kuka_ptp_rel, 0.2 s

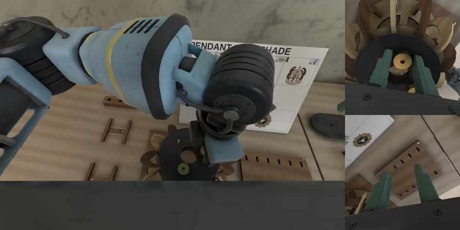R joints 129 84 -88 122 99 -102 72, 374 -417 249, 0 1 -100, -55 -83 -1, 36. L joints 115 -1 -84 112 -87 95 -152, 300 -77 194, -1 0 -100, -100 -10 1, 32. Torso joints 418. Base. Head 0 57. Camera 178 0 532, 54 0 -84, 0 -100 0

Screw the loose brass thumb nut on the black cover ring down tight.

R: PTP_REL {A1 0.01, A2 0.05, A3 0.01, A4 0.02, A5 0.00, A6 0.00, A7 -0.03}
L: PTP_REL {A1 0.05, A2 -0.18, A3 -0.14, A4 -0.03, A5 -0.11, A6 0.01, A7 1.58}
L: GRIP(36.6)
